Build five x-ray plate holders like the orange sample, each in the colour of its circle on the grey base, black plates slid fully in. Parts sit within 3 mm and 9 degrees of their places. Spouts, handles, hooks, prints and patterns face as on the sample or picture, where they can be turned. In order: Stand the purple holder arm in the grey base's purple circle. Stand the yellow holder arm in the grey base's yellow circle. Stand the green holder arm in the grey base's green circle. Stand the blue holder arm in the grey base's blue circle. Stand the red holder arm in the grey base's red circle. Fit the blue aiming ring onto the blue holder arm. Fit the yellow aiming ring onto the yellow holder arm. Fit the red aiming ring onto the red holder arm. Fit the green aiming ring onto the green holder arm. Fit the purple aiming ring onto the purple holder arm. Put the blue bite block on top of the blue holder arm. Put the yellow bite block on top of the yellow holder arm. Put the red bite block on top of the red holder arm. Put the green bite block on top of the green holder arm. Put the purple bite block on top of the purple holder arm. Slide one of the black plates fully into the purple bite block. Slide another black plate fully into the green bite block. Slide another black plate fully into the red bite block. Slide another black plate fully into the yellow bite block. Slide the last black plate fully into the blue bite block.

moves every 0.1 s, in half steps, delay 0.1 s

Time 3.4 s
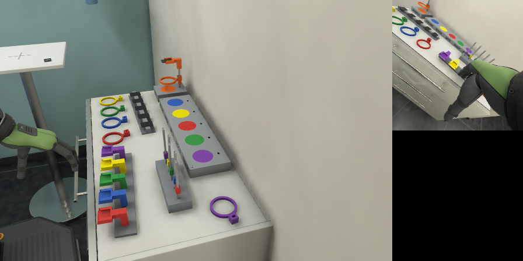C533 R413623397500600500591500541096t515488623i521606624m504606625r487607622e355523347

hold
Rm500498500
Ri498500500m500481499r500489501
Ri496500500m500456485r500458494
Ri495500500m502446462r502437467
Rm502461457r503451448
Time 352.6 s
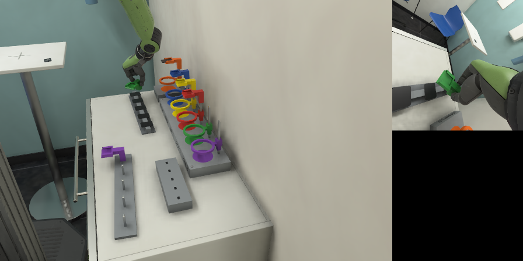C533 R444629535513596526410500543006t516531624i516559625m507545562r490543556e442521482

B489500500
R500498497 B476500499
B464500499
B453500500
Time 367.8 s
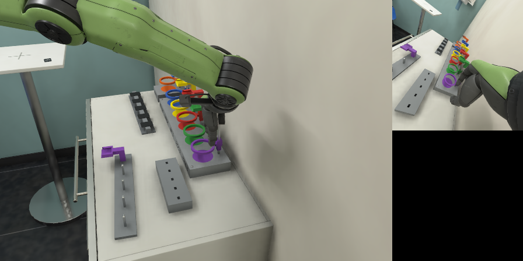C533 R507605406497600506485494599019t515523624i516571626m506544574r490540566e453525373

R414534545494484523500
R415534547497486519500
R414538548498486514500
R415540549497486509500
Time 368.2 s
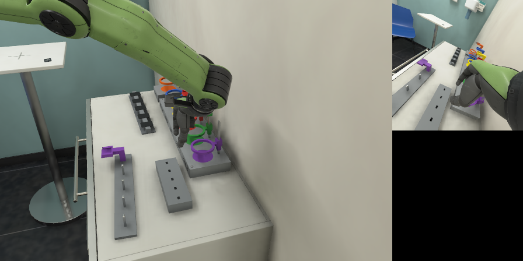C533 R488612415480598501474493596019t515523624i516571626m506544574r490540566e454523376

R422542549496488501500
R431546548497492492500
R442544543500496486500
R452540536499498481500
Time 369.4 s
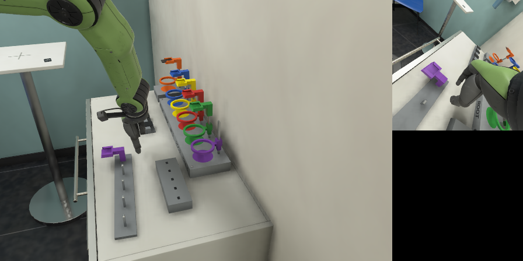C533 R458634437514599495467510594019t515523624i516571626m506544574r490540566e455521381

R475498503497502475500
R474492501497504475500
R473488497497506475500
R474486494497506478500
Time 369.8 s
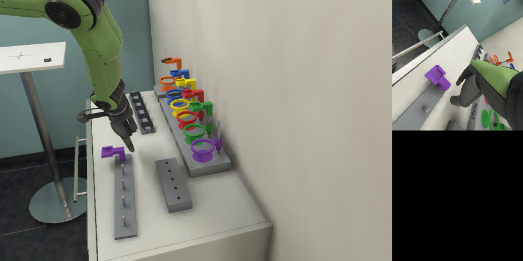C533 R453633437532594493471517594019t515523624i516571626m506544574r490540566e455522379

R476488490500510486500
R480494489505514494500
R492502491509514503500
R498510494510512508500
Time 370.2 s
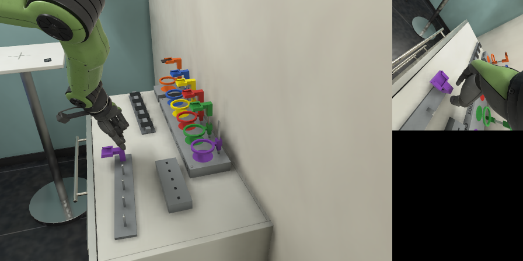C533 R448631435542590490481520596019t515523624i516571626m506544574r490540566e453526373

R502508499507508507500
hold
hold
hold
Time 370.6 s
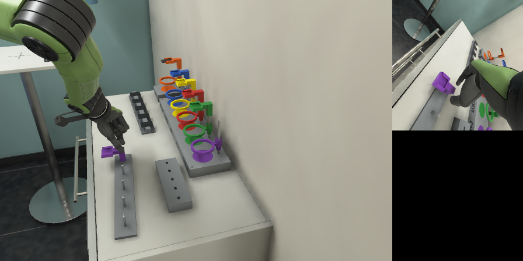C533 R448632435538592492486514598019t515523624i516571626m506544574r490540566e451530367

hold
hold
R499506498504498502500
R499512498506496505500
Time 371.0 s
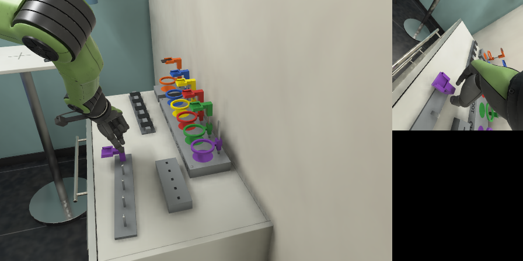C533 R448632435538592492486514598019t515523624i516571626m506544574r490540566e451530367

R502518499510494508500
R503522498514492512500t500504500i499494499
R502520496512494511500t500505500
R500514497512496506500i500494500
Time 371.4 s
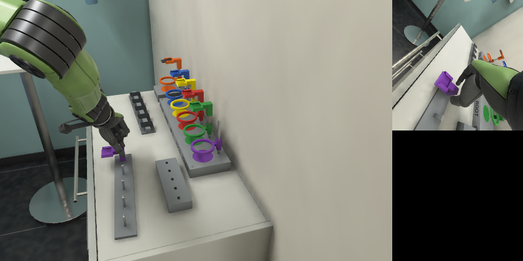C533 R448636435532595500481506598018t515524624i515570626m506544574r490540566e447535361

Rt500504500i500496500
R498502501t500504500i501496500
Rt500504500i501495500
Rt500504500i500496500
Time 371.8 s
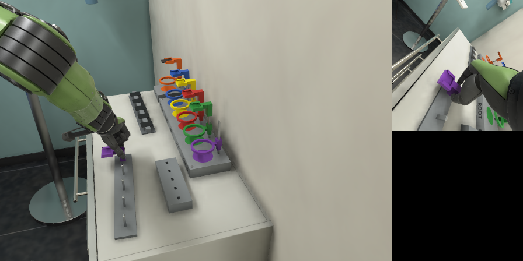C533 R448638435529595506479500598009t515530624i515563625m506544574r490540566e444539357

R500500500t500499500i500495500
Rt500503499i500497499
Rt500508498i501494498m500500498r500500498
Rt501513496i502490496m500500497r500500497
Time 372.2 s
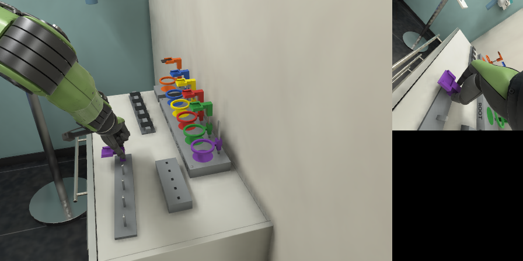C533 R448638435529595506479500598007t515530625i516560626m506544574r490540566e444539358

Rm500500497r500500497
Rt501512497i501489497m500500497r500500497
R500498500m500500497r500500497
R500488500i502489496m500500497r500500497e500488500
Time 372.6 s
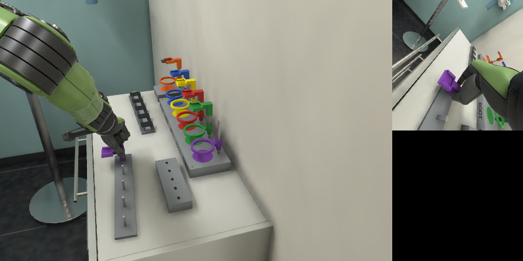C533 R448638435529595506479500598005t515532624i516560625m506544571r490540562e444539358

R500472500501500502500m500500497r500500497e500472500
R500460500e500462500
R499460498500500500500m500500497r500501497e500460500
R499470498e500470500
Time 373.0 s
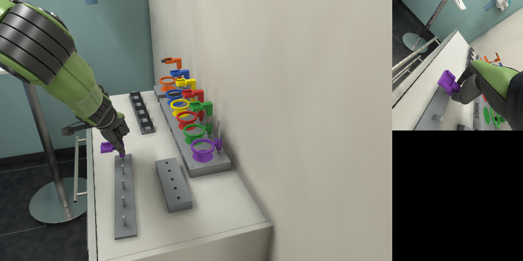C533 R448633435528596506479500598005t515532624i516560625m506544567r490540559e444534358

R500486500m500500497e500486500
Rr500501499
hold
R498500501
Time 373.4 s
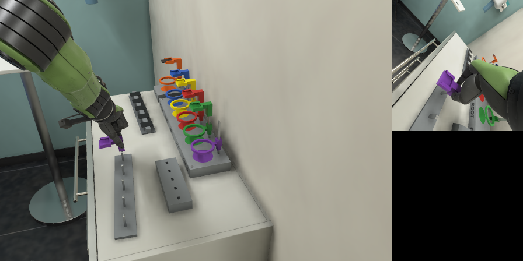C533 R448629435529596506479500598005t515532624i516560625m507544564r490542556e444530358

hold
B500500501
B500500511
B500500528
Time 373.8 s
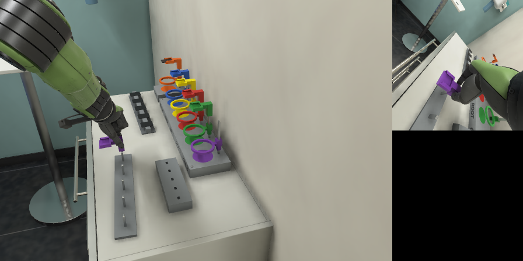C533 R448629435529596506479500598005t515532624i516560625m507544564r490542556e444530358

R500498503 B500500544
B500500546
B500500536
B500500518
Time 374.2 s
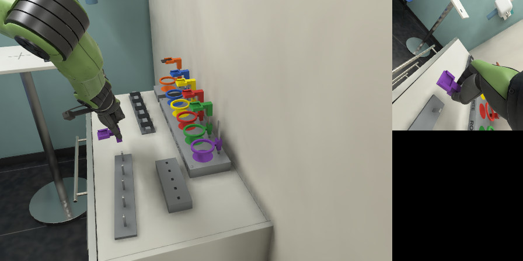C533 R443629448528596509469500595005t515532624i516560625m507544564r490542556e448530371

R501500494
hold
hold
hold
